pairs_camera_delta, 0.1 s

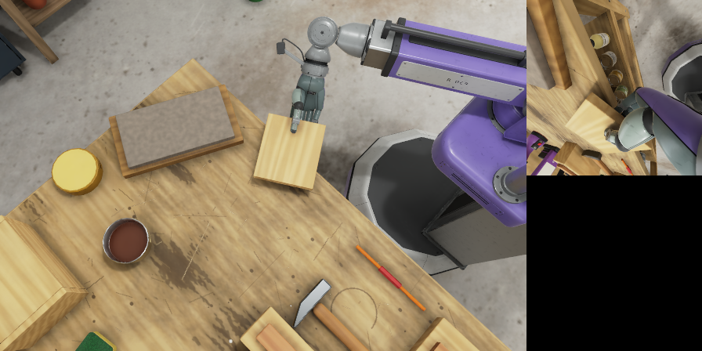R 73 -109 1023, -24 93 -28, -1 29 96, 13, tips 15 37 122, 23 65 122, 4 65 121, -12 68 119, -28 76 108. Camera 999, 1 -29 -96

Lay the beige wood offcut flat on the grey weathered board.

position x=-12 y=-7 z=-9 rotation rx=-0.2 ry=+1.1 rz=+4.3 grip=-13 thumb thumb_x=+3 thumb_y=+31 thumb_z=-17 index index_x=-2 index_y=-14 index_z=-4 middle middle_x=+1 middle_y=-13 middle_z=-6 ring ring_x=+0 ring_y=+0 ring_z=+0 little little_x=+0 little_y=+0 little_z=+0
